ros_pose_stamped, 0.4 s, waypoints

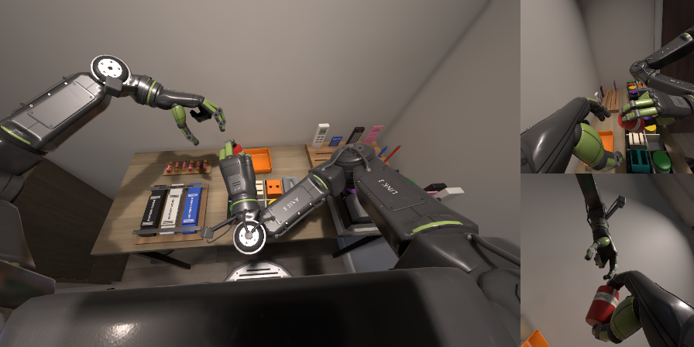R 406 44 239, 88 -8 -46, 46 33 83, 61, tips 15 9 125, 24 84 125, 6 85 125, -10 43 56, -22 42 51. L 458 118 291, -34 -39 -86, -37 89 -25, 65, tips 15 -7 124, 24 -87 126, 7 -87 125, -10 -40 66, -22 -39 60. Base. Head -3 56. Camera 95 -2 620, 56 -3 -83, -6 -100 0
right_pose: {position: {x: 0.4063, y: 0.0445, z: 0.2393}, orientation: {x: 0.513, y: 0.684, z: 0.272, w: 0.442}}
right_gripper: {position: 0.0610}
right_thumb: {thumb_x: 0.0147, thumb_y: 0.0087, thumb_z: 0.1246}
right_index: {index_x: 0.0235, index_y: 0.0844, index_z: 0.1250}
right_middle: {middle_x: 0.0063, middle_y: 0.0850, middle_z: 0.1252}
right_ring: {ring_x: -0.0099, ring_y: 0.0426, ring_z: 0.0558}
right_little: {little_x: -0.0221, little_y: 0.0421, little_z: 0.0510}
left_pose: {position: {x: 0.4580, y: 0.1179, z: 0.2909}, orientation: {x: 0.159, y: -0.951, z: 0.168, w: 0.205}}
left_gripper: {position: 0.0653}
left_thumb: {thumb_x: 0.0150, thumb_y: -0.0068, thumb_z: 0.1245}
left_index: {index_x: 0.0236, index_y: -0.0867, index_z: 0.1257}
left_middle: {middle_x: 0.0066, middle_y: -0.0875, middle_z: 0.1252}
left_ring: {ring_x: -0.0099, ring_y: -0.0399, ring_z: 0.0657}
left_little: {little_x: -0.0216, little_y: -0.0392, little_z: 0.0595}
base: {forward: 0.0000, left: 0.0000, turn_left: 0.000}
head: {pan: -0.060, tilt: 0.973}

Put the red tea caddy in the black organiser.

right_pose: {position: {x: 0.4061, y: 0.0446, z: 0.2394}, orientation: {x: 0.513, y: 0.684, z: 0.272, w: 0.442}}
right_gripper: {position: 0.0463}
right_thumb: {thumb_x: 0.0152, thumb_y: 0.0271, thumb_z: 0.1232}
right_index: {index_x: 0.0229, index_y: 0.0754, index_z: 0.1245}
right_middle: {middle_x: 0.0057, middle_y: 0.0772, middle_z: 0.1242}
right_ring: {ring_x: -0.0100, ring_y: 0.0421, ring_z: 0.0563}
right_little: {little_x: -0.0218, little_y: 0.0421, little_z: 0.0510}
left_pose: {position: {x: 0.4609, y: 0.0823, z: 0.3022}, orientation: {x: 0.023, y: -0.953, z: 0.191, w: 0.233}}
left_gripper: {position: 0.0655}
left_thumb: {thumb_x: 0.0151, thumb_y: -0.0065, thumb_z: 0.1245}
left_index: {index_x: 0.0236, index_y: -0.0869, index_z: 0.1257}
left_middle: {middle_x: 0.0066, middle_y: -0.0877, middle_z: 0.1252}
left_ring: {ring_x: -0.0099, ring_y: -0.0400, ring_z: 0.0653}
left_little: {little_x: -0.0215, little_y: -0.0388, little_z: 0.0591}
head: {pan: -0.060, tilt: 0.971}
